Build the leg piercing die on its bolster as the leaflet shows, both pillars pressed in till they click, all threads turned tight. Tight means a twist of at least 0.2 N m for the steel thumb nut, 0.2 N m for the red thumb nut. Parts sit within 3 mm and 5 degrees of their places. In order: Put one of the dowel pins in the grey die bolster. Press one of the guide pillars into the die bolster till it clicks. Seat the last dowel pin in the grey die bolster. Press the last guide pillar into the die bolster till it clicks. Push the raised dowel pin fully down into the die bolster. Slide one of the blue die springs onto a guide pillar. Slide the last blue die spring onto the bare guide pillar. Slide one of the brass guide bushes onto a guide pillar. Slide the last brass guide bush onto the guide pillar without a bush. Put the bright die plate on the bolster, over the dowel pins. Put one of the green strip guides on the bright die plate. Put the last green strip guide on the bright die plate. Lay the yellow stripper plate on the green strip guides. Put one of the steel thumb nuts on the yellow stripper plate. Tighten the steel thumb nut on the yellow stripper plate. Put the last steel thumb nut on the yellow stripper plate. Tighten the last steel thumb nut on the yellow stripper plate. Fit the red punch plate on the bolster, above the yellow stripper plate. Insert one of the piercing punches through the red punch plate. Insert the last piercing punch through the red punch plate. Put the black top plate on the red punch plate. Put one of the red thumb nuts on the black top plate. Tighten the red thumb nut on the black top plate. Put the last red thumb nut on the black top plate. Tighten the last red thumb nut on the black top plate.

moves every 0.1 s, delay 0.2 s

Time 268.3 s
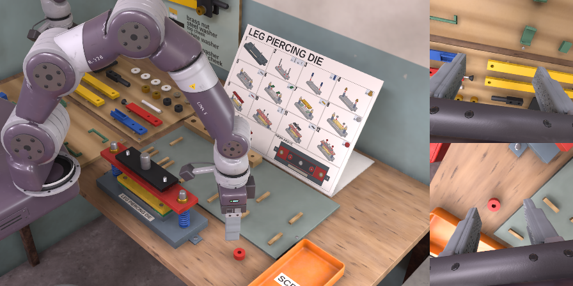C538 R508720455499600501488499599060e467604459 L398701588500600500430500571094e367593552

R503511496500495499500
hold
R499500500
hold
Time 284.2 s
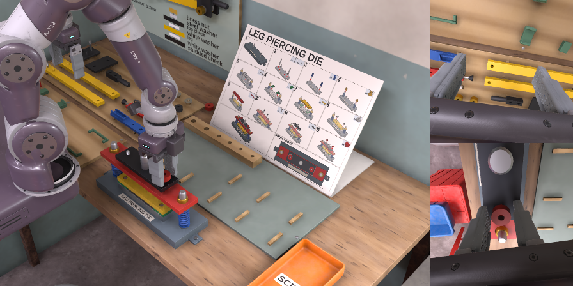C538 R471706482500600500551500586034e439589471 L398701588500600500430500571094e367593552

R499500500500448500500
R500499500500448500500
R500499500500447500500
R499499499500447501500
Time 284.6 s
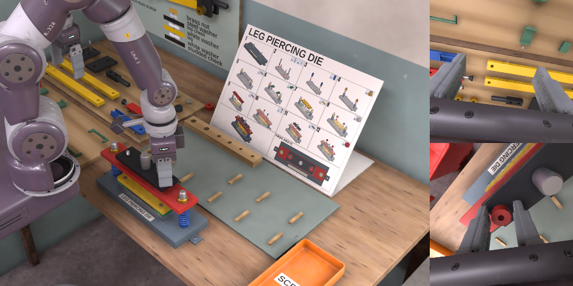C538 R471707482500600500473500596034e439589471 L398701588500600500430500571094e367593552

R499499499500448501500
R500500499500448500500
R499500500500447500500
R499499500500447500500
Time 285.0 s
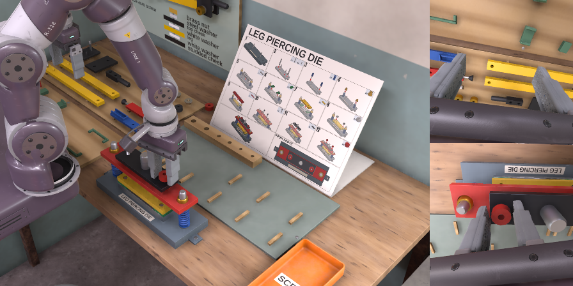C538 R471706482500600500412500547034e439589471 L398701588500600500430500571094e367593552

R499499499501448500500
R499499499501448500500
R500499500500447500500
R500500500500447500500
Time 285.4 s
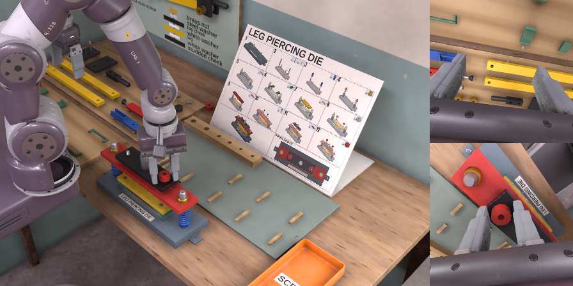C538 R471706482500600500405500469034e439588471 L398701588500600500430500571094e367593552

R499500500500448500500
R499499499500448500500
R499499499500447500500
R499499499501451500500
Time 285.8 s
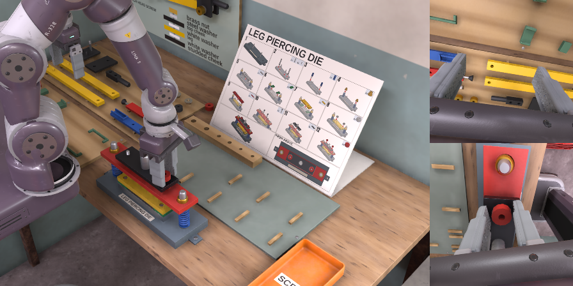C538 R471707482500600500457500410034e439589471 L398701588500600500430500571094e367593552

R500500500501470500500
R500500500500490500500
hold
hold
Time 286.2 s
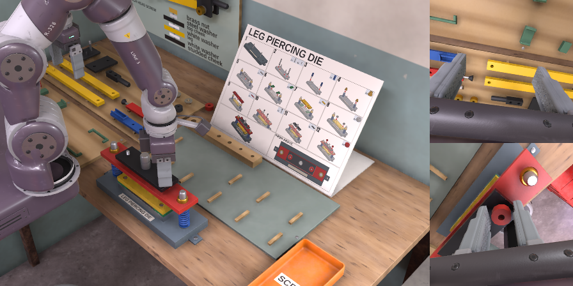C538 R471707482500600500513500401034e439589471 L398701588500600500430500571094e367593552

R499499499500512500466
R499499499500525500500
R499499500500538499500
R499499500500548499500
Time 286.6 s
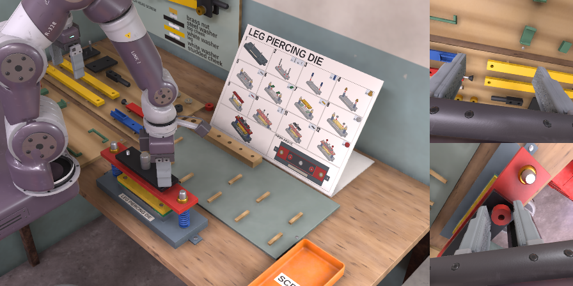C538 R471707482500600500500500400025e439589471 L398701588500600500430500571094e367593552

R499499500500552500500
R499499500500552500500
R499499500500552500500
R499499500500553500500
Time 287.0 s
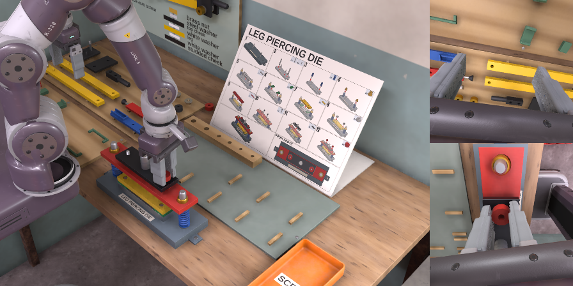C538 R471707482500600500434500425024e439589471 L398701588500600500430500571094e367593552

R499499500500553500500
R499499500500552500500
R499499500500553500500
R499499500500553500500
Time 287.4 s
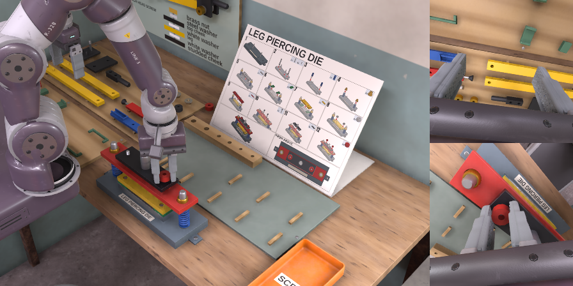C538 R471707482500600500400500495024e439589471 L398701588500600500430500571094e367593552

R499499499500552500500
R499499499500552500500
R499499500500553500500
R499499500500553500500
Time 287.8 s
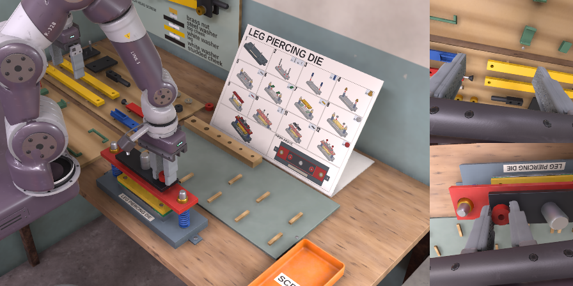C538 R471707482500600500427500569024e439589471 L398701588500600500430500571094e367593552

R499499500500553500500
R499499500499553500500
R499499500499552500500
R499499500500552500500
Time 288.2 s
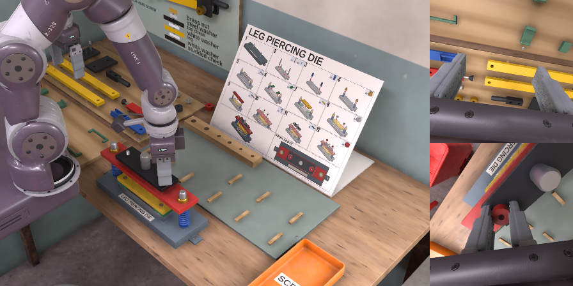C538 R471707482500600500500500600024e439589471 L398701588500600500430500571094e367593552

R499499499500553499500
R499499499500553499500
R499499500500552500500
R499499500500553500500
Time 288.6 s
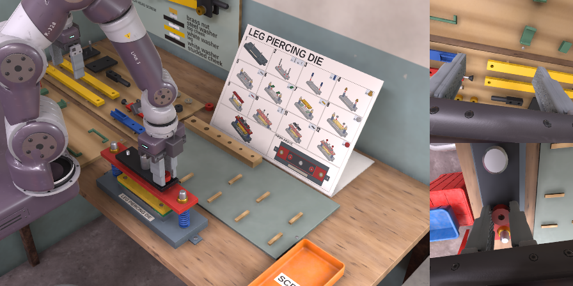C538 R471707482500600500572500569024e439589471 L398701588500600500430500571094e367593552

R499499500500553500500
R499499500500553500500
R499499500500553500500
R499499500500552500500
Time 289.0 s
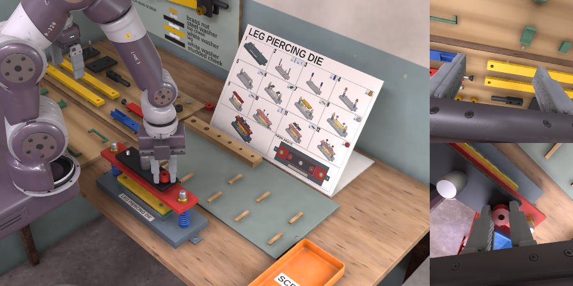C538 R471707482500600500600500495024e439589471 L398701588500600500430500571094e367593552

R499499500500552500500
R499499500500549500500
R499499500500531500500
hold
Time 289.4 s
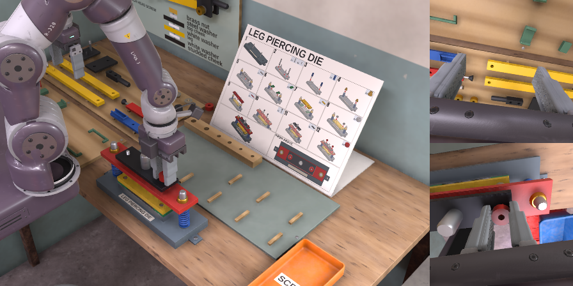C538 R471707482500600500567500425024e439589471 L398701588500600500430500571094e367593552

hold
hold
R499499500500488500510
R499499500500475500500
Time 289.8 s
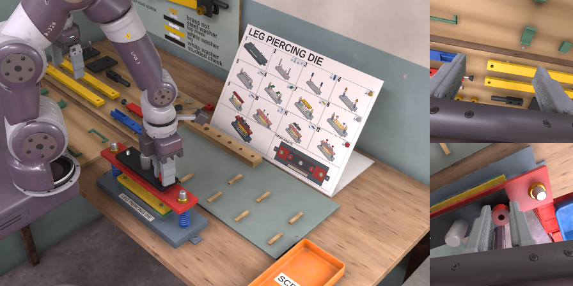C538 R471707482500600500552500415024e439589471 L398701588500600500430500571094e367593552

R499499500500462500500
R499500499500452501500
R500500499500448501500
R500499499500448500500
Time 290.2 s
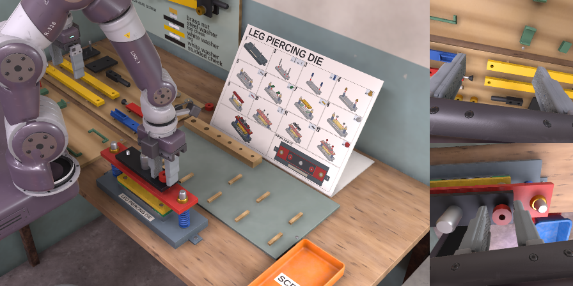C538 R471707482500600500584500446034e439589471 L398701588500600500430500571094e367593552

R499499500501448500500
R499499500501447500500
R499500499500447500500
R499500499500448500500
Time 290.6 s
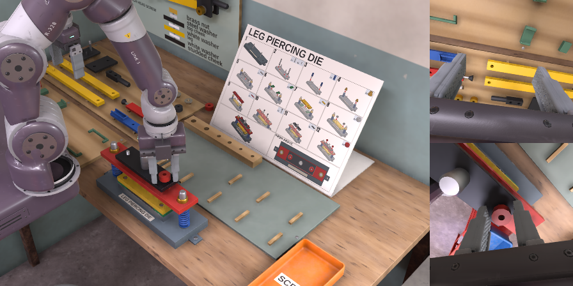C538 R471707482500600500597500523034e439589471 L398701588500600500430500571094e367593552

R499499500500448500500
R500499500500447500500
R500499500500447501500
R499499499500448501500
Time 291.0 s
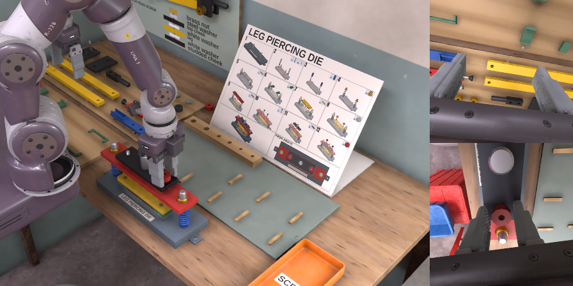C538 R471707482501600500551500586034e439589471 L398701588500600500430500571094e367593552

R499500499500448500500
R499500500500447500500
R499499500500447500500
R500499499500447500500
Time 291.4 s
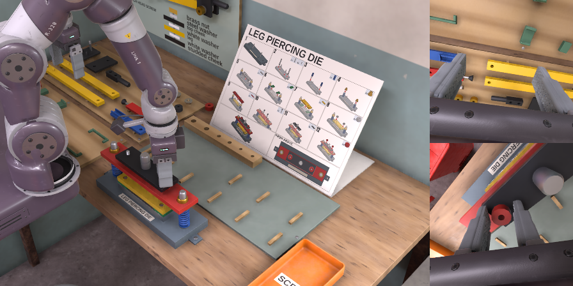C538 R471707482500600500473500596034e440589471 L398701588500600500430500571094e367593552

R500499499500448500500
R499499500500448500500
R499500500500447500500
R500500499500447500500
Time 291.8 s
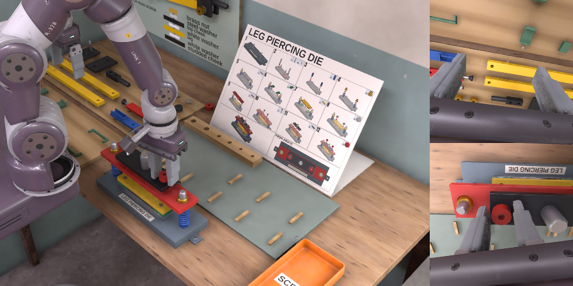C538 R471707482500600500412500547034e440589471 L398701588500600500430500571094e367593552

R500499499500448500500
R499499500500448500500
R499499500500447500500
R499499499500447500500
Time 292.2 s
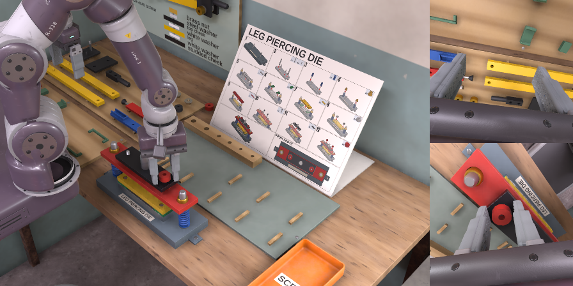C538 R471707482500600500405500469034e440589471 L398701588500600500430500571094e367593552

R499499499500448500500
R500499500500448500500
R500500500500447501500
R499500499500451501500
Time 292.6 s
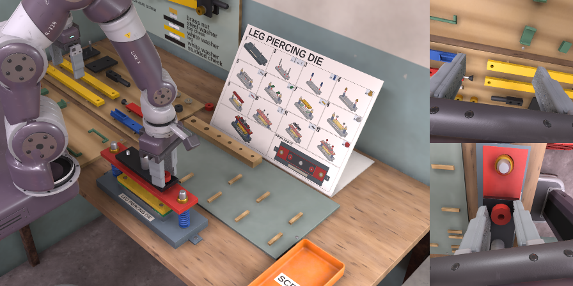C538 R471707482501600500457500410034e439588471 L398701588500600500430500571094e367593552

R499499499501470500500
R500499500501490499500
hold
R499499500500500500500
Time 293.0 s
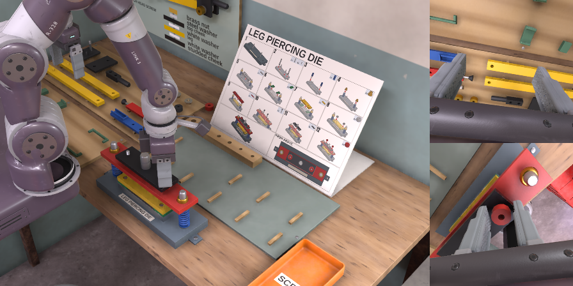C538 R471707482500600500513500401034e440589471 L398701588500600500430500571094e367593552

hold
R499499499500502500466
R499499499500512500500
R500500500500524500500
R500500500500538500500
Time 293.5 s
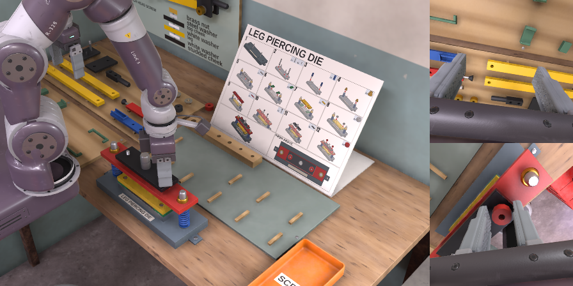C538 R471707482500600500512500401024e440588471 L398701588500600500430500571094e367593552

R499500499500548500500
R499500499500552500500
R500500499500552500500
R500500499500552500500
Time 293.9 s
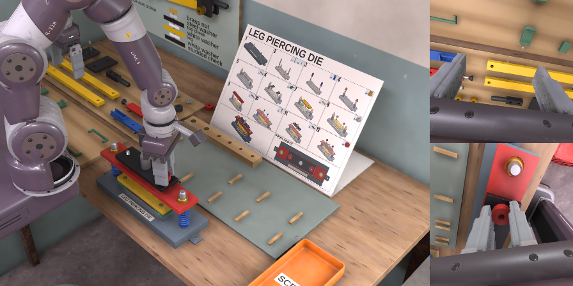C538 R471707482500600500460500409024e440589471 L398701588500600500430500571094e367593552

R499500499499553500500
R499500499499553500500
R499500499500552500500
R499500499500552500500
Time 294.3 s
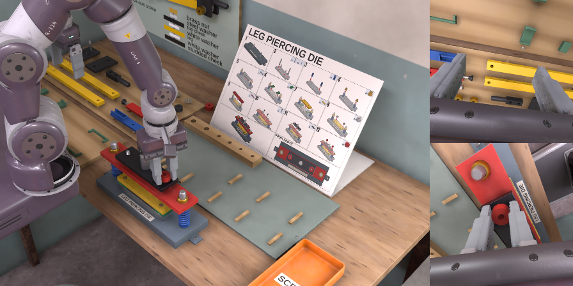C538 R471707482500600500406500466024e440589471 L398701588500600500430500571094e367593552

R499500499500553500500
R499500499500553500500
R499500499500553500500
R499500499500553500500
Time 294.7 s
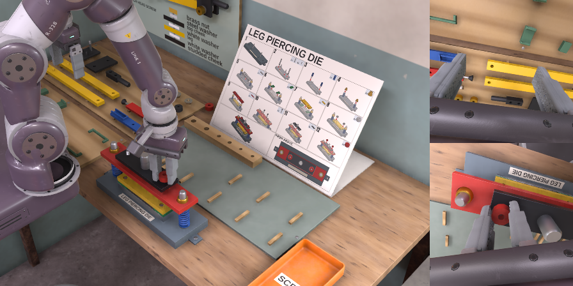C538 R471707482500600500410500544024e440589471 L398701588500600500430500571094e367593552

R499500499500552500500
R499500500499552500500
R499500500499553500500
R499500499500553499500
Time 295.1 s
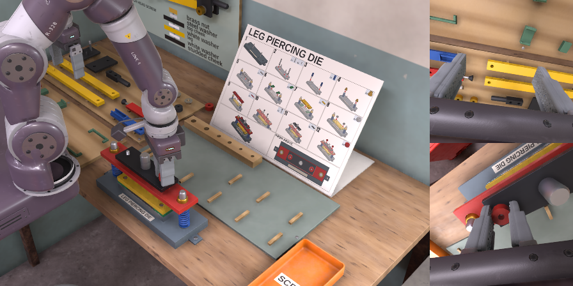C538 R471707482500600501470500595024e440589471 L398701588500600500430500571094e367593552

R499500499500553499500
R499500500500553500500
R499500500500552500500
R499500500500552500500
